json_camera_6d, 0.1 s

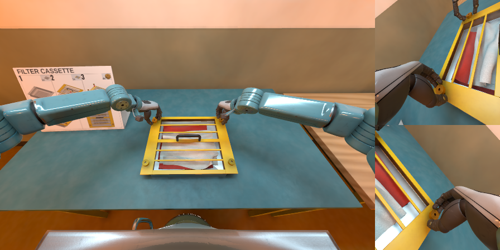R 171 -29 627, 0 64 77, -22 -75 63, 29, tips 16 24 124, 24 69 125, 6 68 125. L -165 -24 624, -1 65 76, -56 63 -54, 29, tips 15 -25 124, 24 -69 126, 7 -69 125. Base. Head 0 50. Camera 521, 0 -64 -77
{"right": {"position": [0.171, -0.029, 0.627], "rotation": [-0.976, 0.170, -0.139, -0.219, -0.746, 0.629], "gripper": 0.029, "thumb": [0.016, 0.024, 0.124], "index": [0.024, 0.069, 0.125], "middle": [0.006, 0.068, 0.125]}, "left": {"position": [-0.165, -0.024, 0.624], "rotation": [0.829, 0.430, -0.358, -0.559, 0.627, -0.542], "gripper": 0.029, "thumb": [0.015, -0.025, 0.124], "index": [0.024, -0.069, 0.126], "middle": [0.007, -0.069, 0.125]}, "base": [0.000, 0.000, 0.000], "head": [0.000, 0.871]}

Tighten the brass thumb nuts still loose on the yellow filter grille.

{"right": {"position": [0.171, -0.029, 0.626], "rotation": [-0.858, 0.391, -0.334, -0.514, -0.655, 0.554], "gripper": 0.029, "thumb": [0.015, 0.024, 0.124], "index": [0.024, 0.068, 0.125], "middle": [0.006, 0.068, 0.125]}, "left": {"position": [-0.165, -0.025, 0.625], "rotation": [0.965, 0.202, -0.169, -0.263, 0.735, -0.625], "gripper": 0.029, "thumb": [0.015, -0.025, 0.124], "index": [0.024, -0.068, 0.125], "middle": [0.007, -0.068, 0.125]}, "base": [0.000, 0.000, 0.000], "head": [-0.002, 0.872]}
